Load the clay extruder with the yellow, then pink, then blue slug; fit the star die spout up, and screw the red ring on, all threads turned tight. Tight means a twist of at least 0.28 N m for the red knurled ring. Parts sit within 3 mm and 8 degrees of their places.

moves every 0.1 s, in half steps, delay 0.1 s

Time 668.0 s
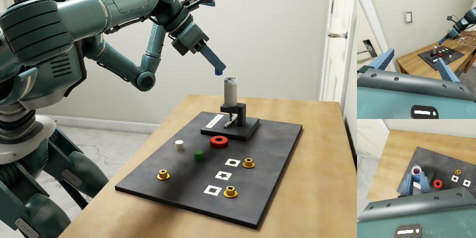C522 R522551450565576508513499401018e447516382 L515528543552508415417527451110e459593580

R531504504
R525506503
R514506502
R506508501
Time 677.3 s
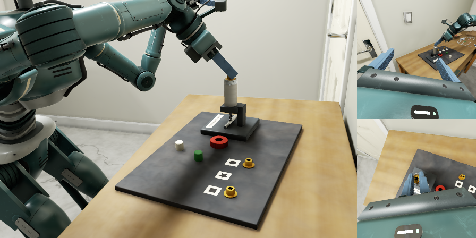C522 R529556452565576508513499401015e450519385 L515528543552508415417527451110e459593580

R500498500500500500540
R500498500500500500540
R500500500500500500535
hold
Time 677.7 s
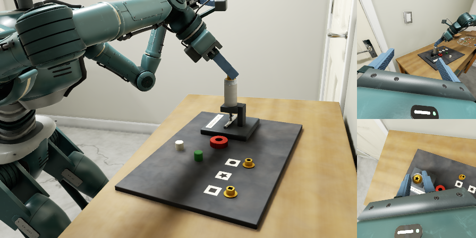C522 R529556451565576508513499401034e450519385 L515528543552508415417527451110e459593580

hold
hold
hold
hold
R500494500500498502500
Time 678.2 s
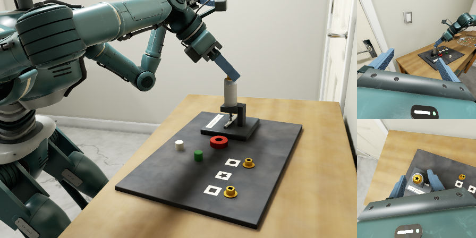C522 R529556452565576508513499401056e450519385 L515528543552508415417527451110e459593580

R500482500499496506500
R495472491495492511500
R487468475492486515500
R476474454490482521500
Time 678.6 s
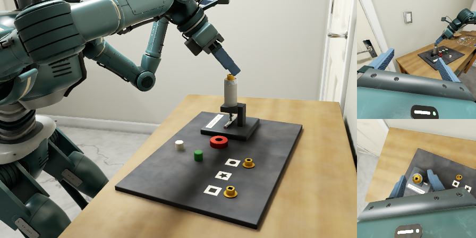C522 R528552450560580509517498402056e450518386 L515528543552508415417527451110e459593580

R466488436491480525500
R461506428489478526500e468500468
R464522434489478526500
R472538449489478527500
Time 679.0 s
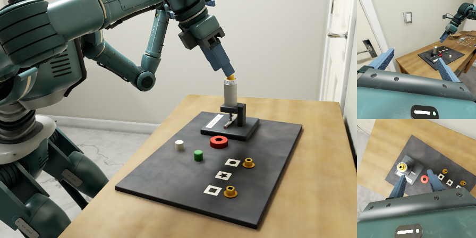C522 R521551437544589510533495406056e445517380 L515528543552508415417527451110e459593580

R482558468487478528500
R492574481487478528500
R497586492487478526500
R500592498489478526500
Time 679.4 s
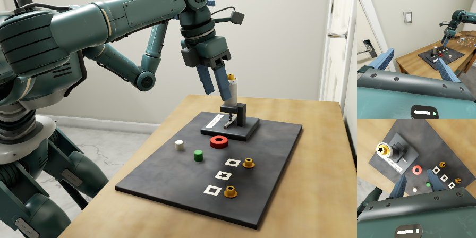C522 R518563431524597508548495413056e446520380 L515528543552508415417527451110e459593580

R500592500489480526500
R500580500488482522500
R500562502492484517500
R500542500495490511500
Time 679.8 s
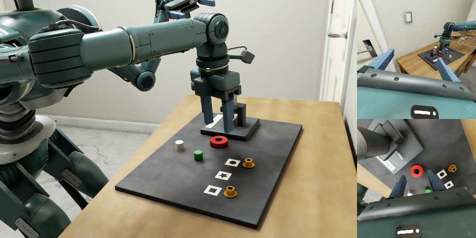C522 R518581431506600502561498421056e453527385 L515528543552508415417527451110e459593580

R500524500497494506500
R502510500
hold
hold
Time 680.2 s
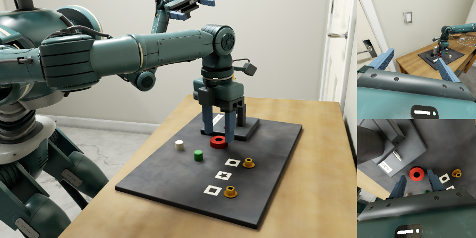C522 R518586431501600500565499424056e455530388 L515528543552508415417527451110e459593580

R500500500
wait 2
R500508500
R500514500
R500518498
R500518498
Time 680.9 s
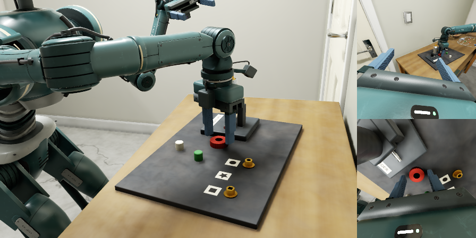C522 R518588431502600500564499424056e455530388 L515528543552508415417527451110e459593580

hold
hold
hold
R500500500500500500480
hold
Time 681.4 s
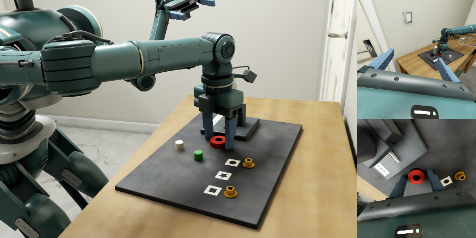C522 R518590430502600500564499424056e455532387 L515528543552508415417527451110e459593580

hold
hold
hold
hold
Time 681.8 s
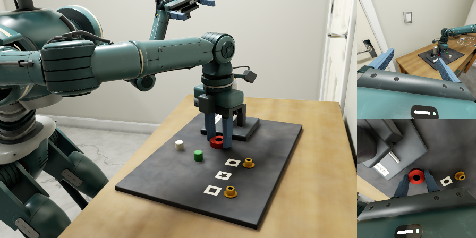C522 R518590430502600500564499423040e455532387 L515528543552508415417527451110e459593580

R500498500500498500492
R500494500500492500500
R500484502500484500500
R500476500498476500500
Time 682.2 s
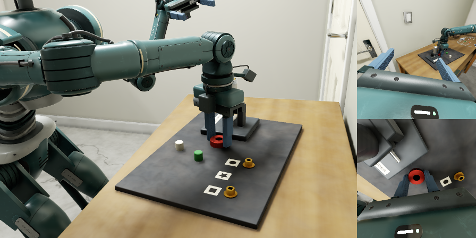C522 R518589430502600500567499426040e455531387 L515528543552508415417527451110e459593580

R500470500498468500504
R500466500500464500500e498480502
R500464500500462500500
R500464500500462500500
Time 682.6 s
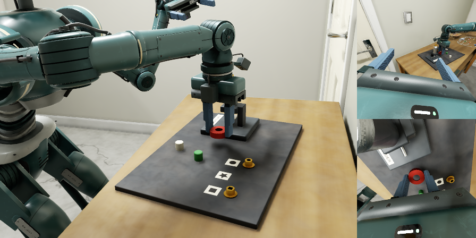C522 R518583430502600500583499444040e455529388 L515528543552508415417527451110e459593580

R498464502500460500500
R500464500500460500500
R500464500498462500500
R500466500498462502500
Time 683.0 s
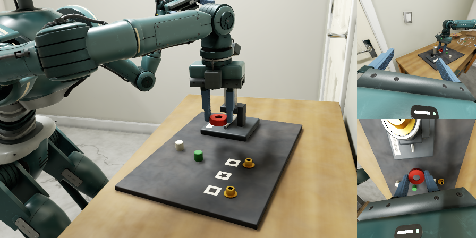C522 R518575430502600500595498470040e455525388 L515528543552508415417527451110e459593580

R500466502500462500500
R500464500500462500500
R498464500500462500500
R498464500500462500500
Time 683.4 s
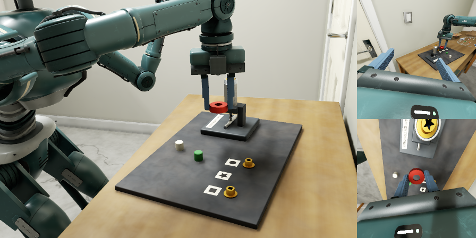C522 R518567431502600500600498498040e455523389 L515528543552508415417527451110e459593580

R500466500500462500500
R502468502498462500500
R502470504498460500500
R503472506500460500500
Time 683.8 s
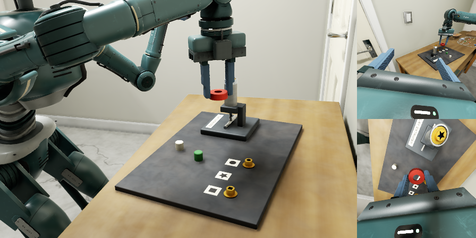C522 R518560431502600499596499526040e455520390 L515528543552508415417527451110e459593580

R505474505500462500500
R507476507500462500500
R507478509500462500500
R507482511498462500500
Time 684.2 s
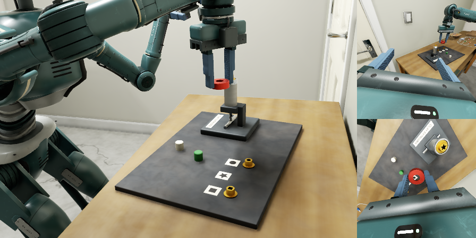C522 R519555432502600500585499553040e456518393 L515528543552508415417527451110e459593580

R508484513498462500500
R510484515500460500500
R512486515500460500500
R512490517500462500500
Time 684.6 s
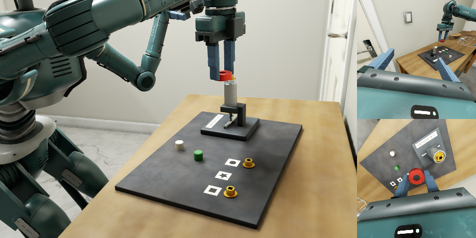C522 R521551435501600500566499575040e458517397 L515528543552508415417527451110e459593580

R514494518498462500500
R515494520498462500500
R517496522500462500500
R517498522500462500500
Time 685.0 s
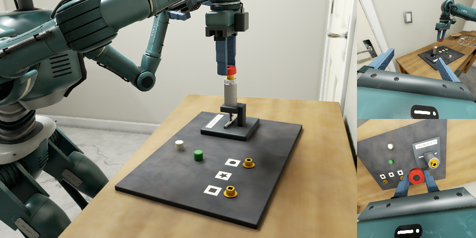C522 R524550439501600499543500590040e460517402 L515528543552508415417527451110e459593580

R517502524500462500500
R519502526500462500500
R519504528500460498500
R519506528500460498500
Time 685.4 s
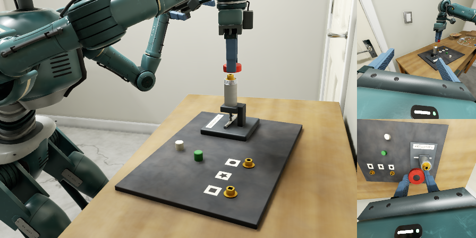C522 R528550444501600500516500599040e463517409 L515528543552508415417527451110e459593580

R521506528500462500500
R521506528498462500500
R519506526498464500500
R517504520500470498500
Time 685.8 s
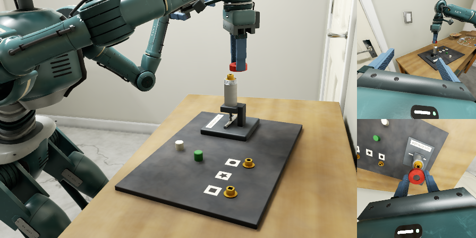C522 R532552450501600499487501599040e466517417 L515528543552508415417527451110e459593580

R512502515500478500500
R507502509500486500500
R503502506500492500500
R502500502
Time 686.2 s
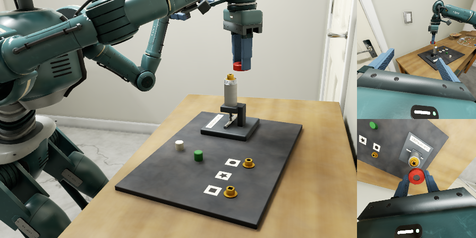C522 R534552453501600500473501596040e467518424 L515528543552508415417527451110e459593580

hold
hold
hold
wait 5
R492500497
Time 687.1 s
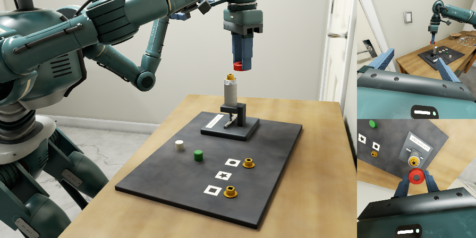C522 R534552453502600500472501596040e467518424 L515528543552508415417527451110e459593580

R483500494
R473502491
R469504492
R475506493500500502500
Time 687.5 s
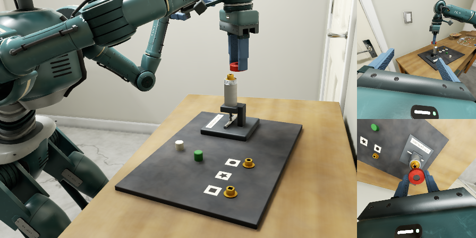C522 R531552452502600500472501596040e466518418 L515528543552508415417527451110e459593580

R485506496
R494512499
R498518498
R500518500
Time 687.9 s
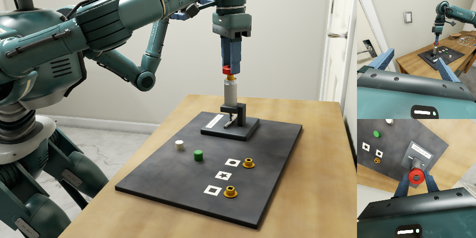C522 R528554451501600500472501596040e465519413 L515528543552508415417527451110e459593580

R500514500
R500512500
R500512500
hold
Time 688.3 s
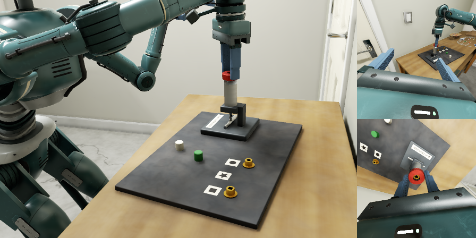C522 R527557451501600500472501596040e465521412 L515528543552508415417527451110e459593580

hold
hold
R500502500
R500506500
R500508500
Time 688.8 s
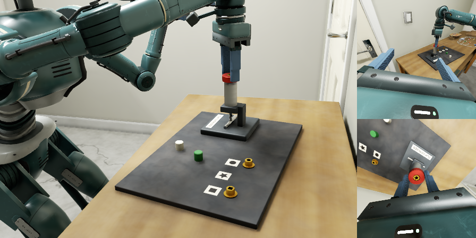C522 R527558451501600500472501596040e465521411 L515528543552508415417527451110e459593580

R500508500500508500500
R500508500500546500500e498494498
R500508500500586500500
R500508500502608500500
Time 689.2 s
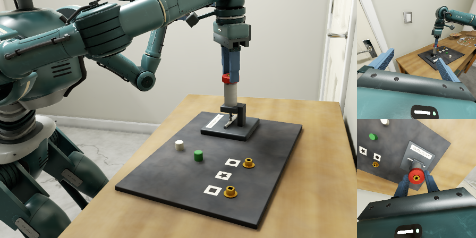C522 R527558451501600500485501599039e465521411 L515528543552508415417527451110e459593580

R500508500502614500500
R500508500502614500500
R500508500502614500500
R500508500502614500500
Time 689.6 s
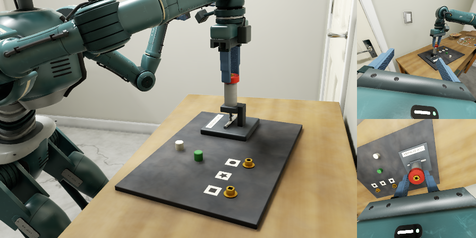C522 R527559451501600499560500580039e465519411 L515528543552508415417527451110e459593580

R500508500502614500500
R500508500502614500500
R500508500502614500500
R500508500502614500500
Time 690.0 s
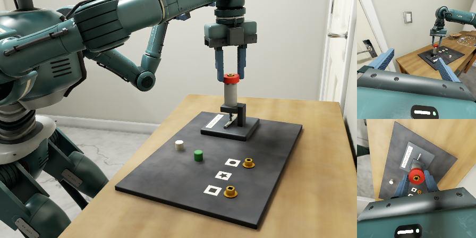C522 R527559451501600500599499510039e465519411 L515528543552508415417527451110e459593580

R500506500502614500500
R500506500502614500500e496490498
R500506500500614500500
R500506500500614500500
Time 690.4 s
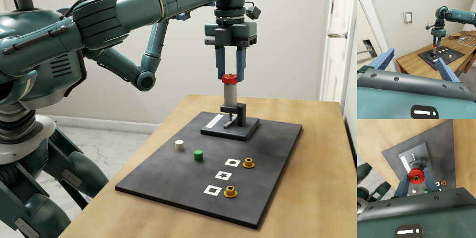C522 R527559451501600500575499434039e464517411 L515528543552508415417527451110e459593580

R500506500502614500500
R500506500502614500500
R500506502502614500500
R500506502502612500500
